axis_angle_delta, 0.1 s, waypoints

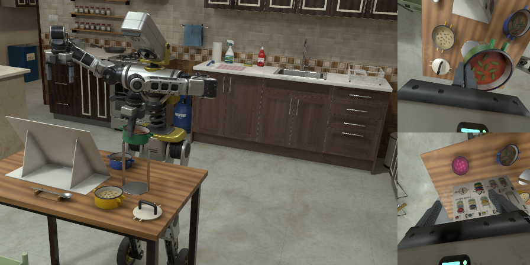R 300 -356 403, 0 0 -100, 0 100 0, 110. L 490 108 268, 0 -12 -99, -100 1 0, 4. Base. Camera 1790 800 786, -90 -28 -32, -32 95 6

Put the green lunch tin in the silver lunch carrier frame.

right position: 0.0 0.0 0.0
left position: 0.0 0.0 -0.5; rotation: 0.42 -0.35 0.84 0.7; gripper: 0.0
base: -0.1 0.0 0.0
